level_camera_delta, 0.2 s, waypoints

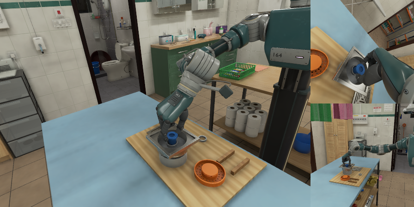R 23 328 432, -9 98 15, -83 1 -56, 18, tips 15 24 124, 15 70 126, 6 45 63, -10 42 56, -22 41 51. Base. Camera 434, -4 45 89, 100 9 0

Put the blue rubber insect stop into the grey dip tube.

R500505500500500500485t500508498i501492498r500500500l500500500
